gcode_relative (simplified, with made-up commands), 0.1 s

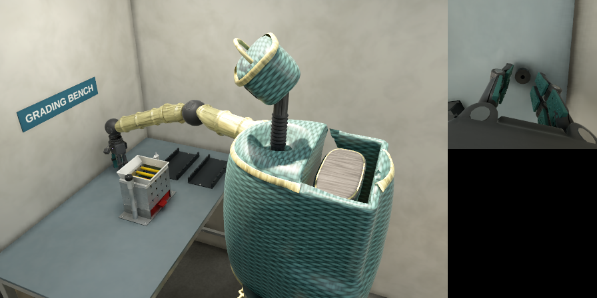R 1013 -376 43, 0 0 -100, 93 -37 0, 46. Base. Camera -201 869 1084, 38 -78 -50, -90 -43 -1

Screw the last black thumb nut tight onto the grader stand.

G91 G1 X0.0 Y0.4 Z-3.4
